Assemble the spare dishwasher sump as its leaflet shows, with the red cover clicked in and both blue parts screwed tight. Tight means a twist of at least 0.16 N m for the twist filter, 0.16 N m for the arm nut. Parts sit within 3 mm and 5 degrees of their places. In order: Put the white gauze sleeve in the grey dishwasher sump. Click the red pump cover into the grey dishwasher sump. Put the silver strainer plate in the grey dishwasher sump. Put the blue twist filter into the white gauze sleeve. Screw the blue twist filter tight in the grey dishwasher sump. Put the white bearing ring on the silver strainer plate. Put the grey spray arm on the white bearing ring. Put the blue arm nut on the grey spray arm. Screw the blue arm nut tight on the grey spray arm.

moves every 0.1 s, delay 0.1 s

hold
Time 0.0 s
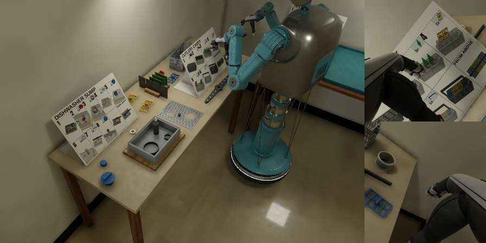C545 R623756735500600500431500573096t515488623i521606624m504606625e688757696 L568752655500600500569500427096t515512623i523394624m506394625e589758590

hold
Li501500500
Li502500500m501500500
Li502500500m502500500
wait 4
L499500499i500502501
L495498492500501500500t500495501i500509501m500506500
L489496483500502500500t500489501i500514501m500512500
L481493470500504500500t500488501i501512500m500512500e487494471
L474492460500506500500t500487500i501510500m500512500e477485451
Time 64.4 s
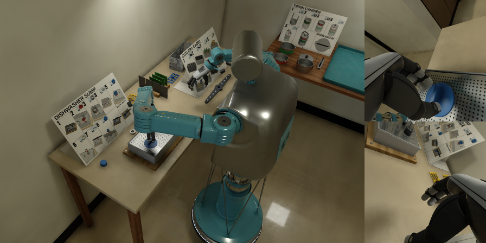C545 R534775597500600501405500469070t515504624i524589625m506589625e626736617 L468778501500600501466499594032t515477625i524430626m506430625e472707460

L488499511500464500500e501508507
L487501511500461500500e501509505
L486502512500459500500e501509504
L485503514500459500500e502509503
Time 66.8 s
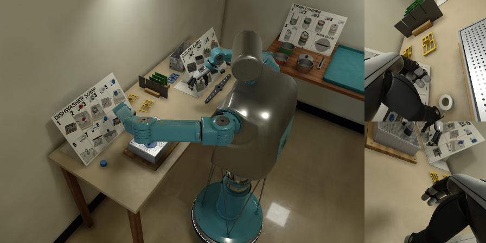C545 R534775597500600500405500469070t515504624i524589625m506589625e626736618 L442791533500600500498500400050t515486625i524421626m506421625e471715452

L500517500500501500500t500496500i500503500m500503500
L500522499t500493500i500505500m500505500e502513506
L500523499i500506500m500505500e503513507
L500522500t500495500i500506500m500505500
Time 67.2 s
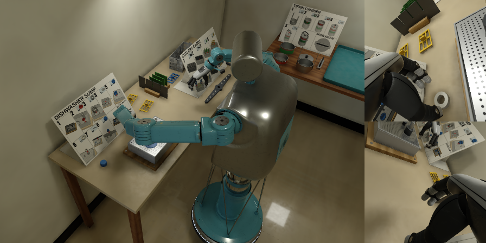C545 R534775597500600500405500469070t515504624i524589625m506589625e626736618 L442797533500600499497499400044t515482625i524424626m506423625e472719453

L500519500t500495500i500506500m500505500
L500512500i500506500m500505500
Lt500495500i500506500m500505500
Lt500495500i500506500m500505500
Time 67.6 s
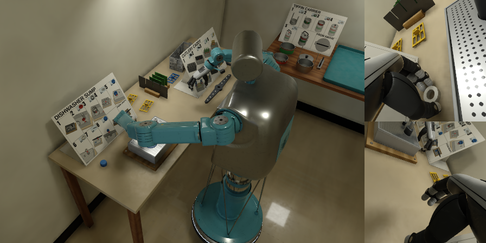C545 R534776597500600500405500469070t515504624i524589625m506589625e626736617 L442805533500600500497500400031t515477625i524431626m506430625e473725456

Lt500499500i500501500m500505500
Lm500505500
Lt500495499i499504499m500501500
Lt500490498i499506499m500501499
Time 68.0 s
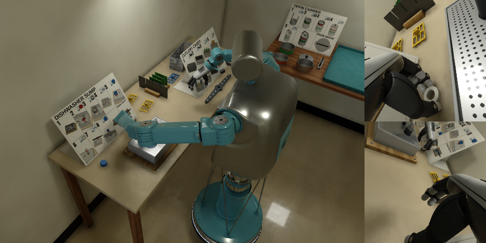C545 R534776597500600500405500469070t515504624i524589625m506589625e626736617 L442805533500600500497500400027t515476625i524433626m506435626e473725456

Lt501486497i499508498m500503498
L500499500t501486497m500504498
L500492500
L500481500
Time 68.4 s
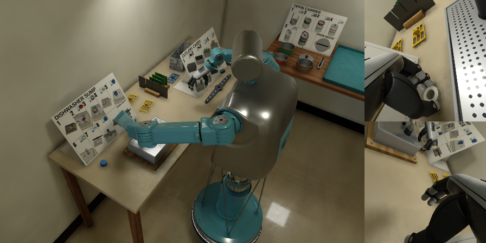C545 R534776597500600500405500469070t515504624i524589625m506589625e626736617 L442805533500600500497500400025t515474625i524434626m506435625e473724456

L501470500t501491498i499506499m500502499
L502462500e495472490
L505458499e496468488
L511457498i499507498m500503499e498467485
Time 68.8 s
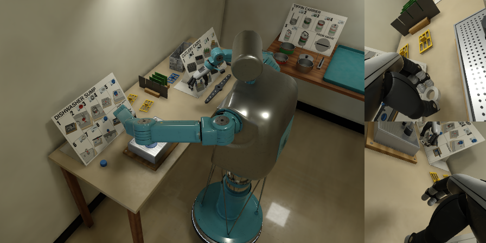C545 R534776597500600500405500469070t515504624i524589625m506589625e626736617 L442793533499600500497500400025t515474625i525434626m506434625e471716452

L523458497t502489498m500504499e500465482
L534460496i498508498e502463481
L544465495t502488497e505460482
Re499500500 L550470494500500499500e507465483
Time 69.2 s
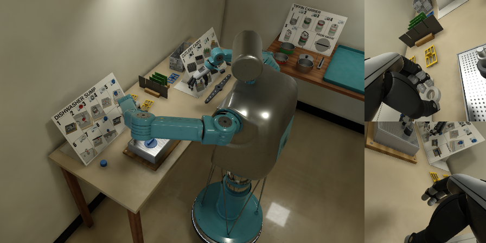C545 R534775597500600500405500469070t515504624i524589625m506589625e626736617 L451775531499600500497500400025t515474625i524434626m506434625e471701445

L549475495e505479483
L542483495e504491485
L528494497
L517505498
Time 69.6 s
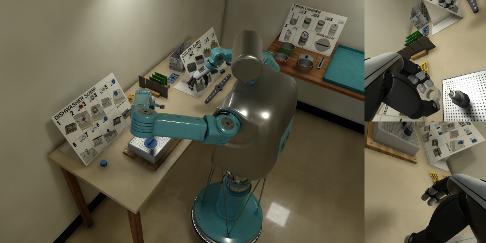C545 R534775597500600500405500469070t515504624i524589625m506589625e626736617 L471765528499600500497500400025t515474625i524434626m506434625e473690438

L508507500
hold
hold
hold
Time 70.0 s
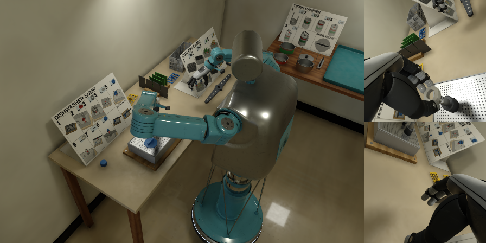C545 R534776597500600500405500469070t515504624i524589625m506589625e626736617 L475766528500600500497500400025t515474625i524434626m506434625e473690437

L499504500500500499500
L498509500501500498500
L498512500
L499513500e498510500
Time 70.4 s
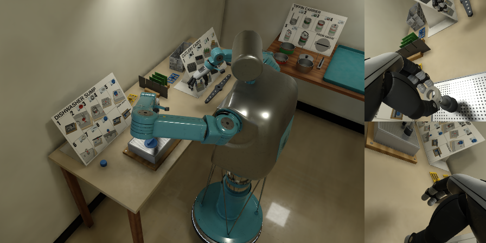C545 R534775597500600500405500469070t515504624i524589625m506589625e626736617 L475769528502600500497500400025t515474625i524434626m506434625e473692438

L501515500e497515501
L500517500
L500517500
L500514500
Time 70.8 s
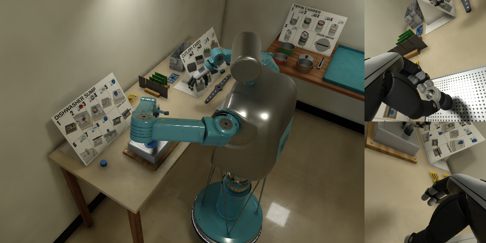C545 R534775597500600501405500469070t515504624i524589625m506589625e626737618 L475775528502600500497500400025t515474625i524434626m506434625e472697438

L501512499
L500509500
L499505500
hold
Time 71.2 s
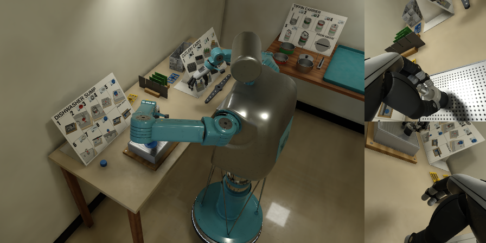C545 R534775597500600501405500469070t515504624i524589625m506589625e626737618 L475780528502600501497501400025t515474625i524434626m506434625e471700439

hold
L500501500
R501501501500501500500 Lt500491498i500506498
R506503507500504500500 Lt500497500i500502500m500501500
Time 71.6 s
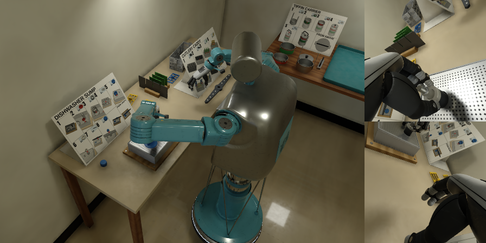C545 R534776597500600500405500469070t515504624i524589625m506589625e626737618 L475780528502600501497501400025t515474625i524434626m506434625e471700439

R512505514500509500500 L500500500t500501500i500499500m500499500
R521509524500515500500 Lt500501500i499498500m500498500
R528512532500520500500 L500498500t500501500i499498500m500498500
R535515539500524500500 L500491500t500502500i500498500m500497500
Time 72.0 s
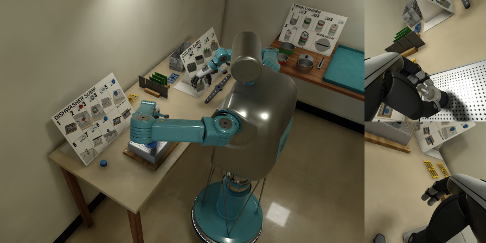C545 R541779604500600500401500486070t515504624i524589625m506589625e634732618 L475780528502600501497501400028t515476625i524432626m506433625e471700439

R538516542500526500500 L500482500t500505500i500494500m500495500
R539516544500526500500 L500472500t500506500i500492500m500493500
R538516543500526500500 L500466498i500494499
R535515540500525500500 L499472484500498500500i500498499
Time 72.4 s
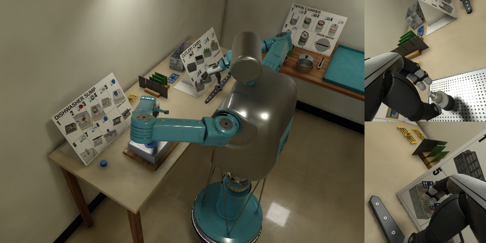C545 R557785622500600500403500523070t515504624i524589625m506589625e645708616 L475771528501600501497501400040t515481625i524425626m506426625e472697437

R531513534500522500500 L498482469500496500500
R523510526500517500500 L497494455499494500500e515499456
R515507517500512500500 L497501449499493501500e518511449
R507504509500506500500 L497504451499493501500
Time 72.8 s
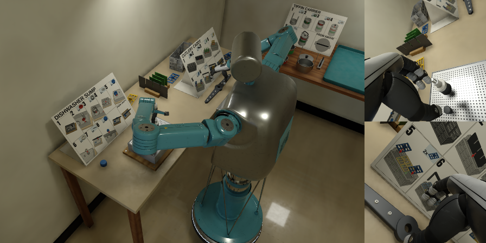C545 R569791635500600500413500550070t515504624i524589625m506589625e647698615 L473765513501600500504500400043t515482625i524424625m506425625e476694423

R502501503 L497505456499494500500
L498505467499495500500
L499504479499497500500t500499500
L499501490
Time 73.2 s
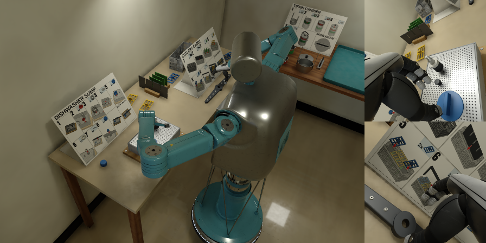C545 R571791636500600500415500553070t515504624i524589625m506589625e648698614 L472766496500600500513500401043t515482625i524424625m506425625e484701404

L500500497
hold
hold
R501508499
R501517498500501500500t500504500i500497500m500497500
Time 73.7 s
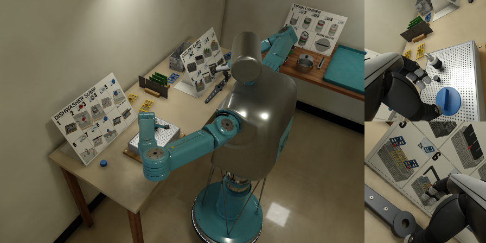C545 R571791636500600500415500553070t515504624i524589625m506589625e648698614 L472767495500600500513500401042t515481625i524424625m506425625e486702402

R501522498t500506500i500494500m500495500
R500523499m500495500
R500521500t500505500i500495500m500495500
R500519500t500505500i500495500m500495500
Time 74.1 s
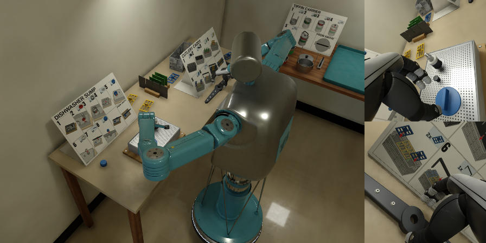C545 R571799636500600500416500554060t515509624i524584625m506585625e647705615 L472767495500600499513499401042t515481625i524424625m506425625e486702402

R500511500i500495500m500495500
Rt500504500i500495500m500495500
Rt500504500i500495500m500495500
R500500500t500504500i500495500m500496500
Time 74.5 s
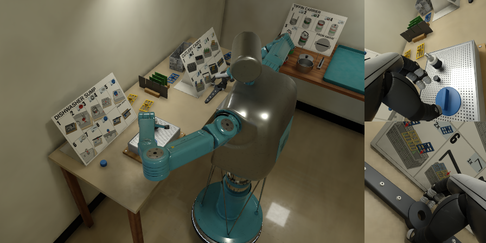C545 R571805636500600500415500553050t515514624i524578625m506579625e647710616 L472767495500600499513499401042t515481625i524424625m506425625e486702402

Rt500501500i500499500m501500500
Rt500508499i499498499m500498499
Rt501515498i499494499m500495499
Rt501519497i499491499m500492498
Rm500492498
Rt501519497i499489499m500490498
R500499500
R500491500
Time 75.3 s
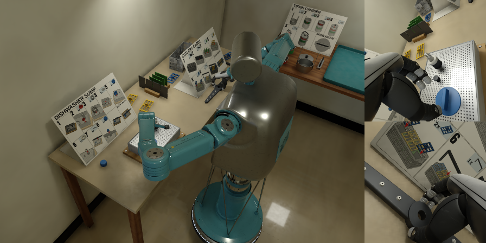C545 R571805636500600500416500553045t515516624i524576626m506576625e647710616 L472767495500600499513499401042t515481625i524424625m506425625e486702402

R500481500i499490498
R498470499
R495463498500501500500
R491458496500502500500
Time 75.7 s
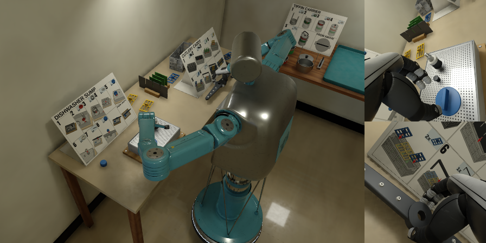C545 R570795635500600500416500554045t515516624i524576625m507576625e648704615 L472767495500600499513499401042t515481625i524424625m506425625e486702402

R488456495500503500500
R484452493500505500500
R481449492500506500500e501487496
R481452491500506500500
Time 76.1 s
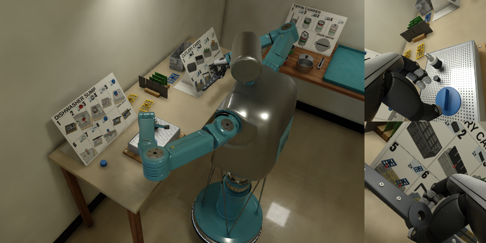C545 R564776633500600500419500559045t515516624i524576625m507576625e648693613 L472767495500600499513499401042t515481625i524424625m506425625e486702402

R483458492500505500500
R487469494500504500500
R491479496500503500500
R495490498t503519497
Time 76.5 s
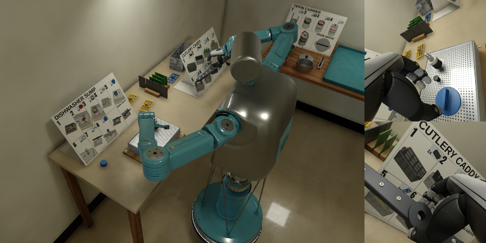C545 R558760630500600500423500564045t515516624i524576625m507576625e648692613 L472767495500600499513499401042t515481625i524424625m506425625e486702402

R498497500
hold
hold
B500501501
B500506503
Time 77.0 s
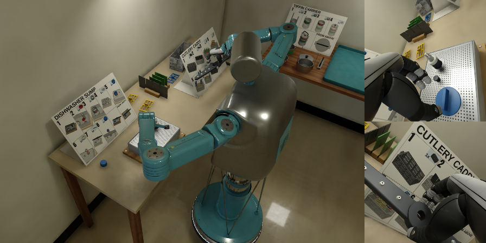C545 R557758630500600500424500565045t516516625i524576625m507575625e648694614 L472767495500600499513499401042t515481625i524424625m506425625e486702402

Rt500520496m499492498 B500516508
B499527515
B498538521
B498547525
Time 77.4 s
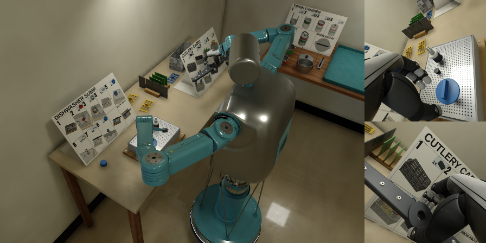C545 R550758624500600500422500563045t515516624i524576625m506575625e641694609 L469767487500600499515499401042t515481625i524424625m506425625e485702394

B498554528
B498559532
B497563534
B497564535
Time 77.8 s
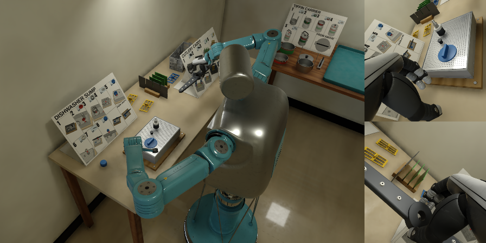C545 R527758599500600500417500556045t515516624i524576625m506575625e619694593 L458767455500600499524499403042t515481625i524424625m506425625e482702365

B497563534
B497561533
B497557531
B498550527
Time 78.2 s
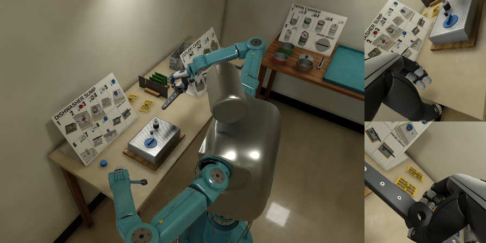C545 R503758567500600500412500547045t515516624i524576625m506575625e595694570 L449767416500600500534500406042t515481625i524424625m506425625e483702329

B498542522
B499532518
R501500501499500500500 B499522512
B500511506
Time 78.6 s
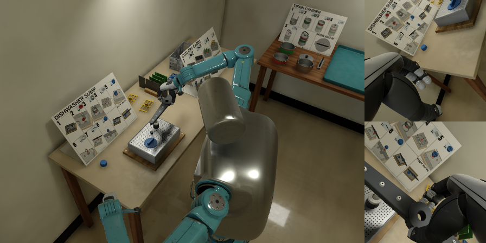C545 R488758543500600501408500540045t515516624i524576625m506575625e580694553 L445767389500600500541500409042t515481625i524424625m506425625e485702304

hold
hold
hold
hold
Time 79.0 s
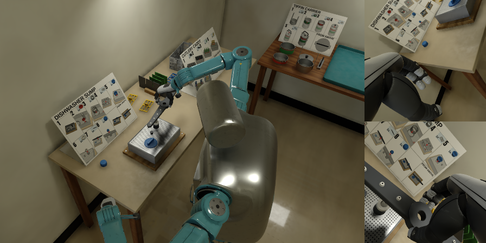C545 R486758540500600500408500539045t515516624i524576625m506575625e578694551 L445767386500600500542500409042t515481625i524424625m506425625e486702301

hold
hold
R499500499 Le500494501
R495501494500501500500
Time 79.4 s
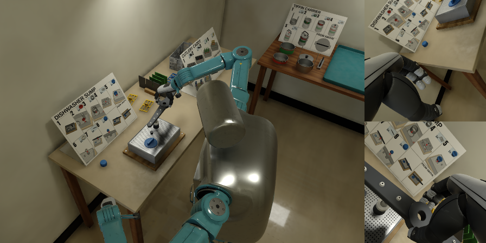C545 R486758540500600500408500539045t515516624i524576625m506575625e578694551 L445767385500600500542499409042t515481625i524424625m506425625e486702301

R491503490500503500500
R487506486500506500500e482569505
R483506482500507500500e471583498
R482507480500507500500e465570492
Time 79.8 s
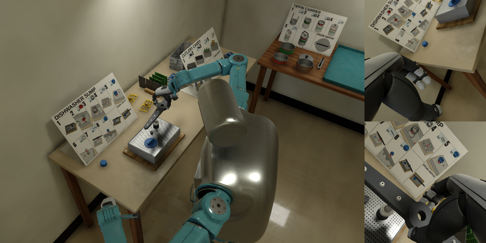C545 R483759536500600500410500543045t515516624i524576625m506576625e573710553 L445767385500600499542499409042t515481625i524424625m506425625e486701301

R483509480501506500500
R486511484
R491512489
R496509495
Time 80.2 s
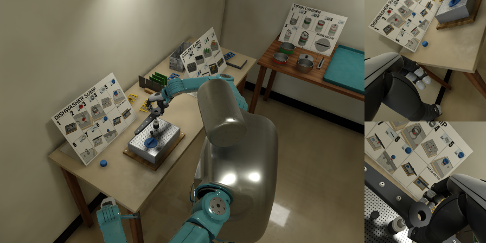C545 R475763528500600500414500551045t515516624i524576625m506576625e560733550 L445767385500600499542499409042t515481625i524424625m506425625e486701301

R499504498
hold
hold
R502502502500501500500
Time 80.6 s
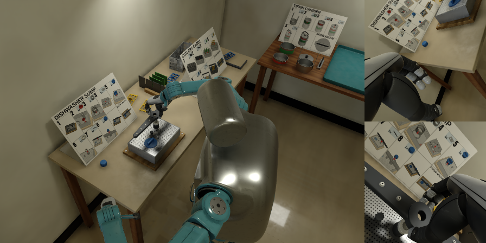C545 R474766527500600500414500551045t515516624i524576625m506576625e558735549 L445767385500600500542499409042t515481625i524424625m506425625e486701301

R503506503
R502509502
R501510501
R500512500
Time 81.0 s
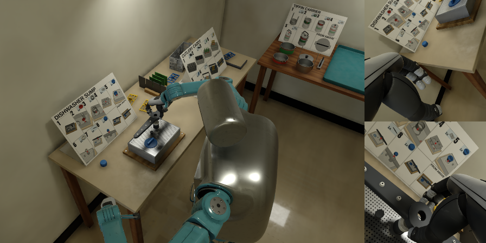C545 R475769528500600500414500551045t515516624i524576625m506576625e560735549 L445767385500600500542500409042t515481625i524424625m506425625e486701301

R500514500
R501514500
R501513500
R500510500
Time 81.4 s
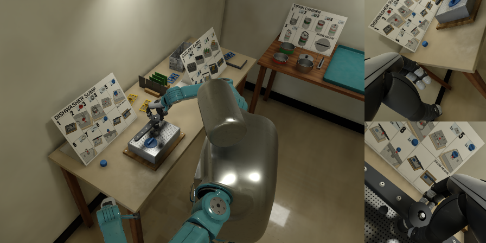C545 R475774528500600500414500551045t515516624i524576625m506576625e561736548 L445767385500600500542499409042t515481625i524424625m506425625e486701301

R500508500
R500504500
R500501500
hold
hold
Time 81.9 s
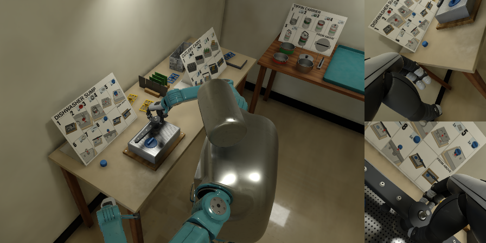C545 R475777528500600500414500551046t515516624i524576625m506576625e562737548 L445767385500600500542500409042t515481625i524424625m506425625e486701301

Rt500510499i500495499m500496499
Rt500501500i500500501m500499500
Rt500499500i500501500m500501500
Rt500499500i500501500m500502500
Rt500498500i500502500m500502500
Rt500498500i500503500m500503500
Rt500493500i500507500m500507500
Rt500495500
hold
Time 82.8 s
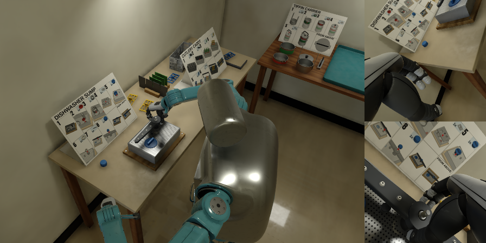C545 R475777528500600500414500551055t515511625i524581626m506581625e562737548 L445767385500600500542499409042t515481625i524424625m506425625e486701301

Rm501502500
hold
R500499500
hold
R500499500
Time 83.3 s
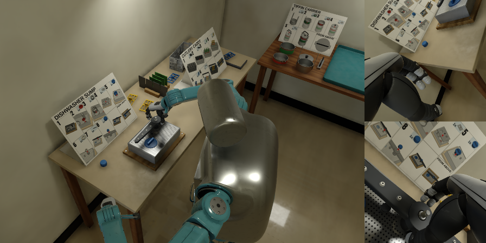C545 R475777528500600500414500551062t515508625i524585626m507585625e562737548 L445767385500600500542500409042t515481625i524424625m506425625e486701301

R500494500
R500485500
R498476499
R494470495
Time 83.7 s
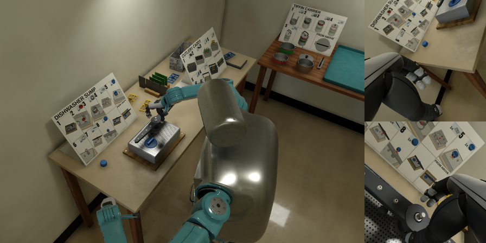C545 R475773528500600500414500552062t515508625i524585626m507585625e562736548 L445767385500600500542499409042t515481625i524424625m506425625e486701301

R485474487499498500500t500501500
R472487476500497499500t500506500i499498500m500497500
R462499468500496499500t500502500i500498500m500498500
R456505463500495500500t500503500i500498500m500498500
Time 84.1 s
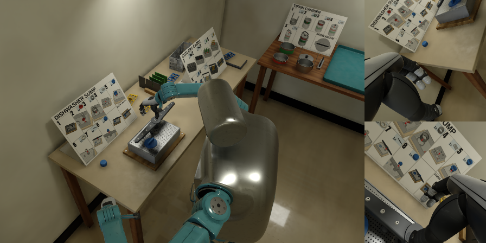C545 R466764521501600500413501549058t515511625i524584626m507584625e550740546 L445767385500600499542499409042t515481625i524424625m506425625e486701301

R455508461500494501500t501510499i500494499m500494499
R454510460500494501500t500502500i500499500m500499500
R454511460500494501500t500498500
R454511460500494501500
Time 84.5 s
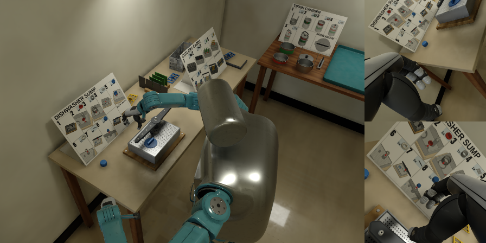C545 R447768505501600499409501541050t516516624i524581625m507581625e528747534 L445767385500600499542499409042t515481625i524424625m506425625e486701301

R454511461500494501500
R454512461500494501500e465495465
R456515463500495501500t500499500
R460520466500495501500
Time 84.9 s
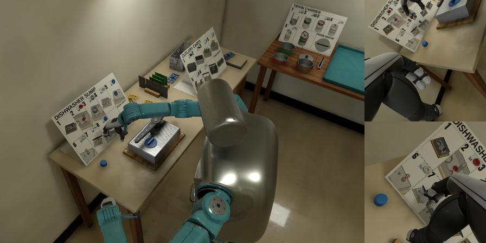C545 R426773488501600500406501533055t515512624i524582626m507582625e511747519 L445767385500600499542499409042t515481625i524424625m506425625e486701301

R467527472500496501500
R476533480500497501500
R485533488
R493528495
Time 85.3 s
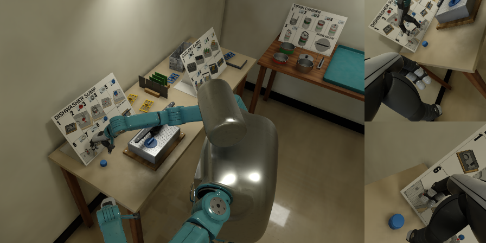C545 R413784478502600500404501528055t515512624i524582626m507582625e502746505 L445767385500600499542499409042t515481625i524424625m506425625e486701301

R498518499
R500508501
hold
hold
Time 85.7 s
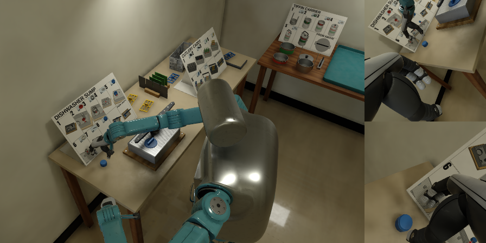C545 R412790477501600500404501528055t515512624i524582626m507582625e502748502 L445767385500600500542499409042t515481625i524424625m506425625e486701301

hold
hold
R500504500500492501500
R500508500499483501500
R500513500499482500500
